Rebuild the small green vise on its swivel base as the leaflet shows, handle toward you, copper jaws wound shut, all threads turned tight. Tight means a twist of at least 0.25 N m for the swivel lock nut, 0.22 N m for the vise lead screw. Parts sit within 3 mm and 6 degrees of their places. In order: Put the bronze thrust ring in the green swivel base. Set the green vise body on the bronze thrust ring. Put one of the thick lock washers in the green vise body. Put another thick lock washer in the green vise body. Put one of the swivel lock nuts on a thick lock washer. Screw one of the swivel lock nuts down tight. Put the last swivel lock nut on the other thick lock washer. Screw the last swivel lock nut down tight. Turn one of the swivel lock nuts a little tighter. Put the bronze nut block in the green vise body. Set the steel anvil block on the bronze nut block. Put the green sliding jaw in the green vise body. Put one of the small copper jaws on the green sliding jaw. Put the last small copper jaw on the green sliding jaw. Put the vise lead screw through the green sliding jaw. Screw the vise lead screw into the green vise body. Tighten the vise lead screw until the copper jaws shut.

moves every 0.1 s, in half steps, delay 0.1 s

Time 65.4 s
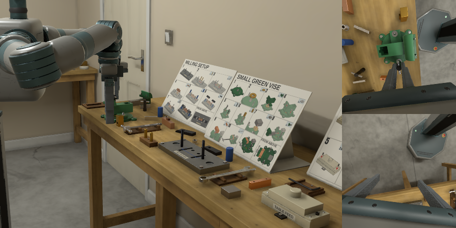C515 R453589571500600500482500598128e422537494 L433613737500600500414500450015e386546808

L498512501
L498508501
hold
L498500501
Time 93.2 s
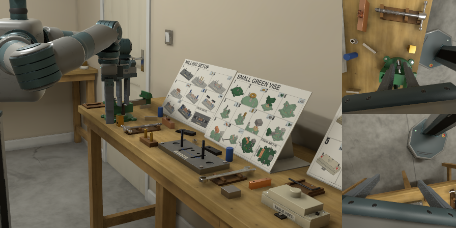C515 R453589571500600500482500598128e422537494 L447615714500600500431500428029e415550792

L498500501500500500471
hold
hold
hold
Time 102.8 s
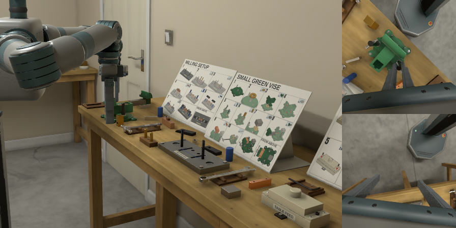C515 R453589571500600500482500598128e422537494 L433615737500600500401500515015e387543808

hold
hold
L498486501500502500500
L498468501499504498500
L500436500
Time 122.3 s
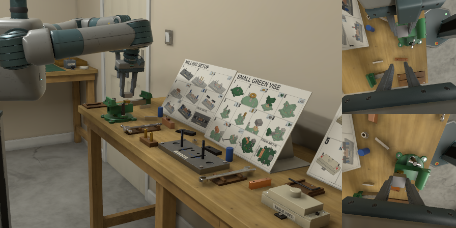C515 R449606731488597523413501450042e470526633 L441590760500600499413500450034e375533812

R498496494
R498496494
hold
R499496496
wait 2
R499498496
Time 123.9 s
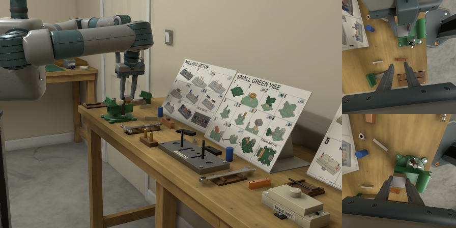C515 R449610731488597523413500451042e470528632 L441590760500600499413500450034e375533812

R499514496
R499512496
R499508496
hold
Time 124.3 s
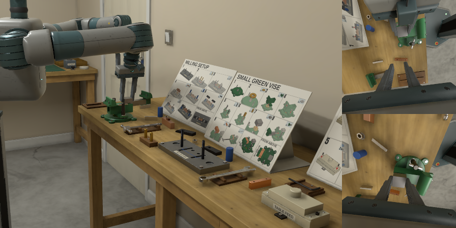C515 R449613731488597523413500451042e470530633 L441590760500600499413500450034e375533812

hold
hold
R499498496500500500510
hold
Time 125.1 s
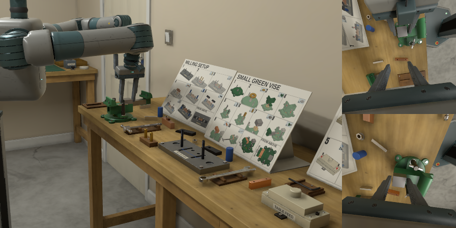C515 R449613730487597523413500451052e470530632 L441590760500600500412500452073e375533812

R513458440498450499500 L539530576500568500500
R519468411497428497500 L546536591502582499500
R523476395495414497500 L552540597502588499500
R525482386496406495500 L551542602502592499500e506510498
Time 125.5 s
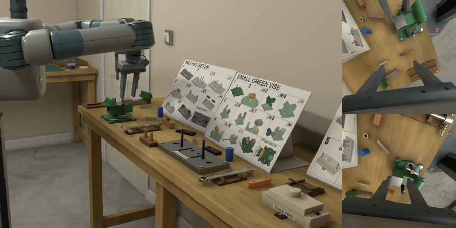C515 R451607725485597520422501438052e472528627 L446594769500600499403500476096e373535812

R526482386496404495500 L552542604501592498500
R528482383496402495500 L552542604501592498500
R530482385496402495500 L552540604501592498500
R530482385498402494500 L551540602503592497500
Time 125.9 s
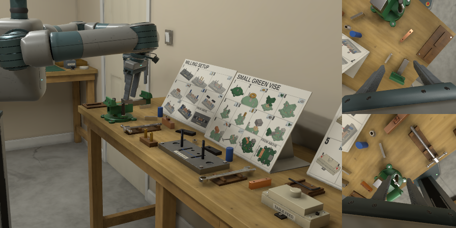C515 R455604706480598508468501405052e476528616 L456602787500600499405500532096e374537812

R532484384498402492500e512490436 L549540596504586499500
R532484384500402494500e511488432 L539538574504568499500
R533482386500402494500 L526536551502546499500
R533484386502402493500 L512526526
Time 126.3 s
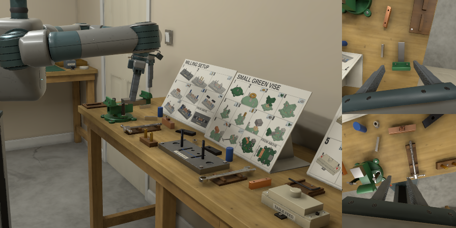C515 R460601688483598497521501402052e478527605 L464609802499600499430500571096e379539811

R533482388503402495500 L505514511501512498500
R533482388503402495500
R533482388503402495500
R534484390505404496500
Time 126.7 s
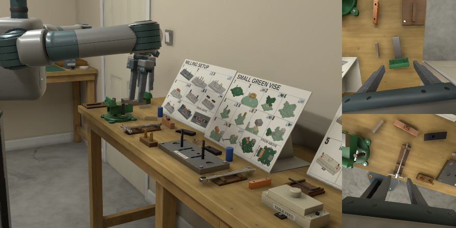C515 R466599670489599491569501427052e479526591 L466612806500600499438500579096e380540810

R534484390505404496500
R534484390506404498500
R532482390506402498500
R531482393506402500500
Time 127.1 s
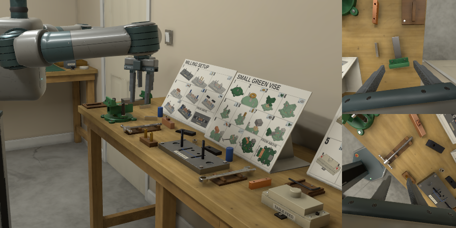C515 R471596653497600491596500472052e478526574 L466612806500600500438501579096e380540810

R531484393504402501500e471504383
R531484393504402501500
R531484393504402501500
R531482393505402503500
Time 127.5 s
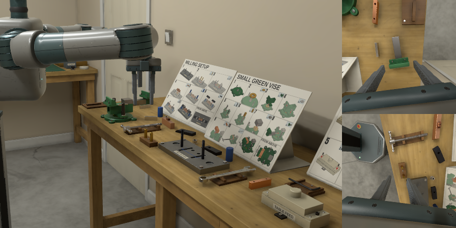C515 R476594638501600493598500519052e473527555 L466612806500600500438501579096e380540810

R530484391505402503500
R529484393506404505500
R527484396504406505500
R523486410502418506500e455504426
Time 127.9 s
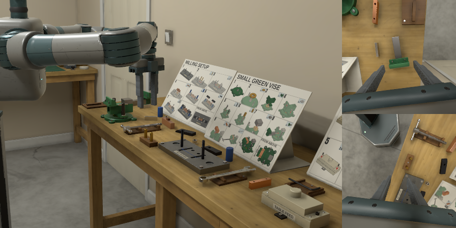C515 R481591619502600498570500572052e465529537 L466612806500600500438501579096e380540810

R518488426501434504500e466504448
R509492453501458502500e478500469
hold
R501498489
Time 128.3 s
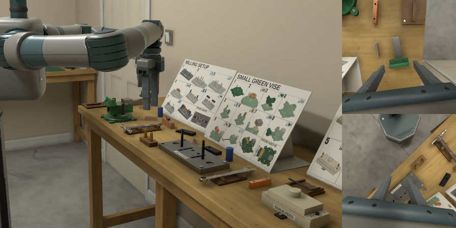C515 R485589607500600500537500593052e459530526 L466612806500600500438501579096e380540810

hold
hold
hold
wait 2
L497496497
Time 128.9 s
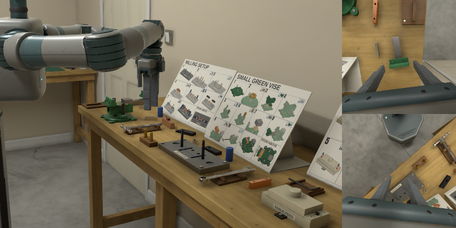C515 R485589606500600500534500594052e458530525 L466612806500600500438500579096e380540810

R498500501
L499496496
hold
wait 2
L497514497500500500495
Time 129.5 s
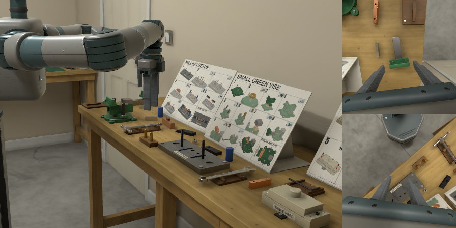C515 R485590606500600500534500594052e458530526 L466612805500600500438500579096e380540810

L497532497
L495552497
L498562499
L498558499
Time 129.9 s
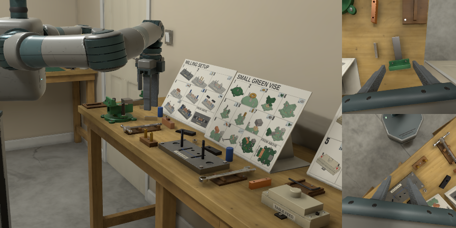C515 R485590606500600500534500594052e458530526 L466618805500600499438500579091e380542810

L498546499
L498528499
hold
hold
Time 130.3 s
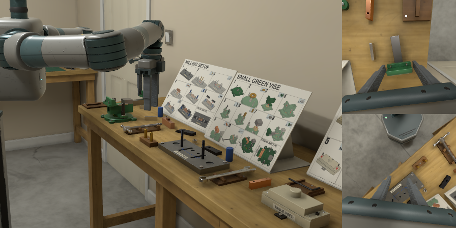C515 R485590606500600500534500594052e458530526 L466625805500600500438500579091e381545810

L499498498500498500460
L499498498500498500460
L499498496500500500460
L499498496500500500490
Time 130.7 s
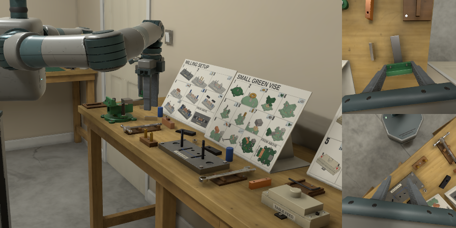C515 R485589606500600500534500594052e458530526 L466625805500600500438500578076e381545810

L499498496500500500490
L499498496500500500490
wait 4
L499478498
L499454498
L499414498
L499378496
L496352495
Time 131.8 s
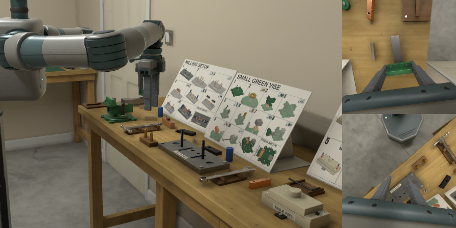C515 R485590606500600500534500594052e458530525 L466622805500600500438500579076e381544810

L497350497e508454498
L497370497e511460497
L499402498e509466495
L499438498e507480496
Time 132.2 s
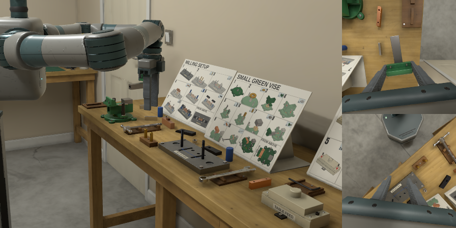C515 R485589606500600500534500594052e458530525 L466600805500600500438500579076e380537810

Le511492497
hold
hold
L496490495
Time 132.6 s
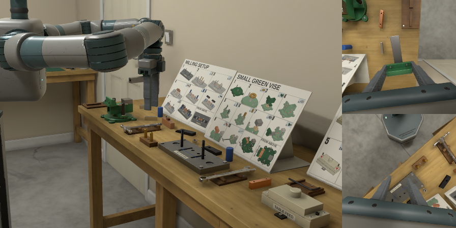C515 R485589606500600500534500594052e458530525 L466594805500600500438500578076e380535810

hold
B499500501
B492499509
B480497525
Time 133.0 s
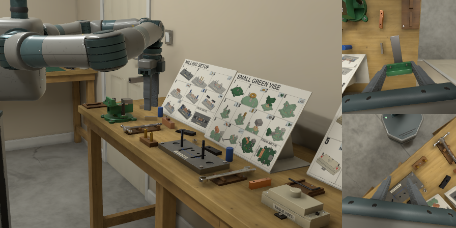C515 R485590606500600500533500594052e458530525 L465594806500600500438500578076e380535810

B467495542
B456493554
B449492562
B447492566
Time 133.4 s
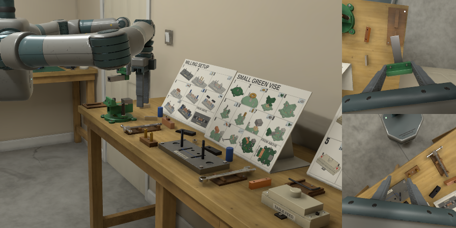C515 R474589620500600500521500598052e459530534 L428594815500600500428500569076e349535809

B449492563
B456493554
B467494542
B481497526
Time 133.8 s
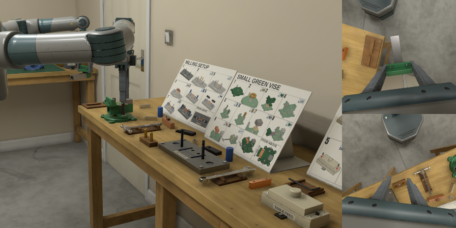C515 R456589635500600500503500600052e457530549 L377594819501600500417501556076e299535799

hold
hold
hold
hold
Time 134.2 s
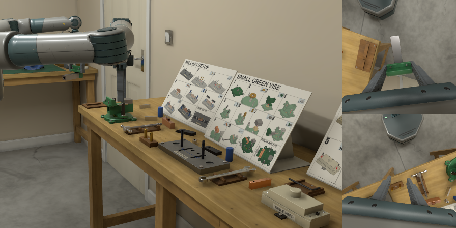C515 R455590638500600500500500600052e456530553 L370595819500600500415500553076e288535795

hold
hold
hold
hold
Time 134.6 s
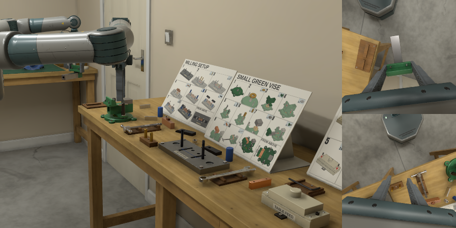C515 R454589638500600500500500600052e456530553 L369594819501600500415501553076e287535795

hold
hold
hold
L502490479500488500500
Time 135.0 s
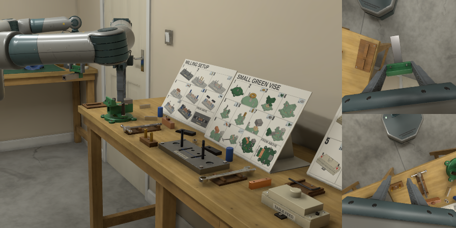C515 R455590638500600500500500600052e456530553 L370594819500600500415500553076e288535795

L507494460500478500500
L513500440500464500500
L516502426498458501500
L517502418498452501500
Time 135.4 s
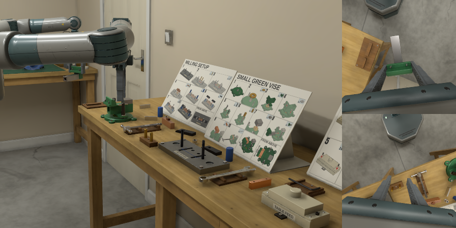C515 R455590638500600500500500600052e456530553 L371595814501600500409500542076e287536795

L517500416498450501500
L517502416498450501500
L517502416498450501500
L517502416498450501500
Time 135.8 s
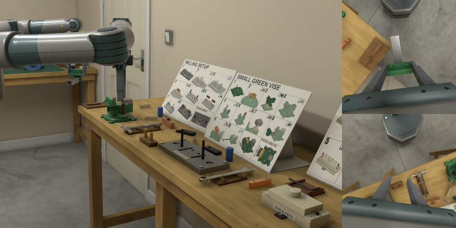C515 R455590638500600500500500600052e456530553 L374597801500600500401500515076e288536795

L519502415498450501500
L519502415498448501500e530500502
L519502415498448501500e534494500
L517502416498448501500
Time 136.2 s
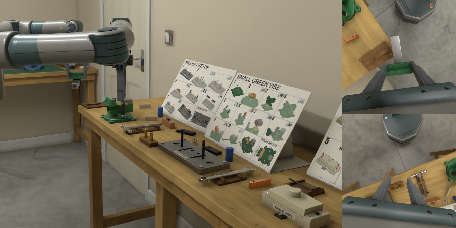C515 R455589638500600500500500600052e456530553 L377599788500600500401500487076e291537795

L517502416498450501500
L517502416498450501500
L517502416500450500500
L517502416499450498500
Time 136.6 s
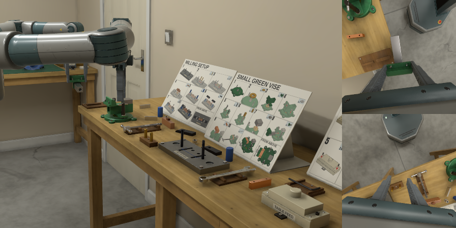C515 R455590638500600500500500600052e456530553 L379601775500600500409500460076e296537796

L517502416499450498500
L517502416498448499500
L517504416498448501500
L517504418498448501500e558498493
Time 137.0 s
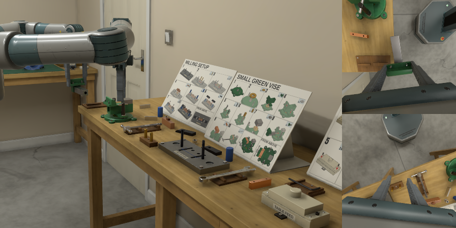C515 R455590638500600500500500600052e456530553 L382603762500600500424500436076e303537795

L517504418498450501500e558496493
L517502418498450499500
L517502416498450499500
L517504416499450498500
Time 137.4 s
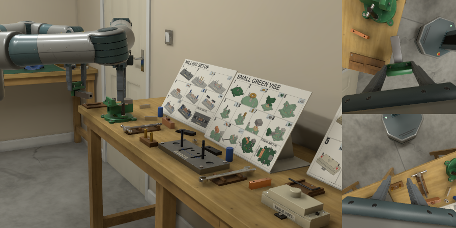C515 R455589638500600500500500600052e456530553 L385605750500600500445500417076e312537794

L517504418500450500500
L517502418500448500500
L517504418498448501500
L517504416499448498500
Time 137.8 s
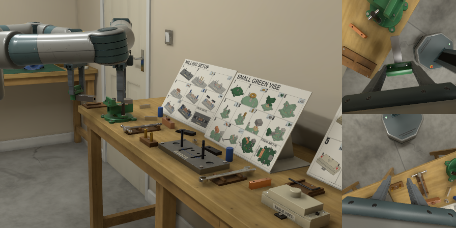C515 R455590638500600500500500600052e456530553 L388607737500600500470500405076e322538792

L517504418499450498500e572506476
L517502418499450498500e573500472
L517502418499450498500e576502469
L517502418499448498500e574504468
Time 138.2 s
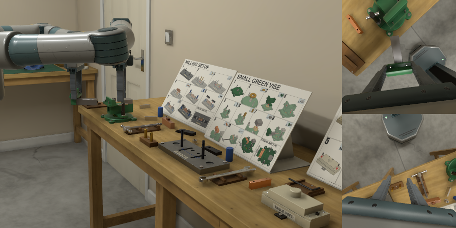C515 R455590638500600500500500600052e456530553 L391609724500600500498500400076e334540788

L517504418499448498500e573506466
L515504418498450499500e572508462
L515504418498450501500e575510457
L517504424500452500500e571510458
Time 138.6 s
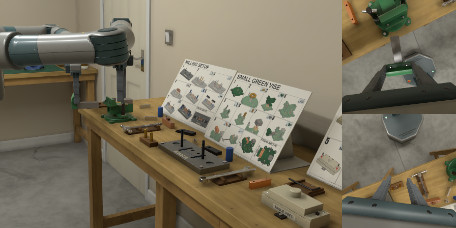C515 R455590638500600500500500600052e456530553 L394611711500600500526500404076e346541782

L522506435500456500500e565514458
L535508464499468498500e543510470
L547510496e525512480
L551506518e512506490
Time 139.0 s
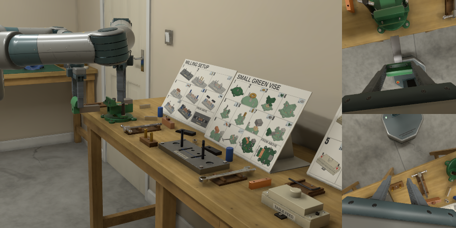C515 R455590637500600500500500600052e456530553 L398613702499600500547500412076e356543776

L543502525e503506497
L529496519e503498497
Le500498500
hold
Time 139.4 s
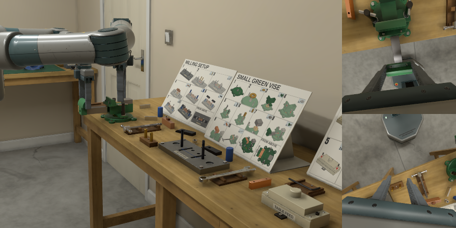C515 R455590638500600500500500600052e456530553 L405615705499600499549499413076e357544775

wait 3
L498492501501500498500
hold
L501492502
L504494505502500499500
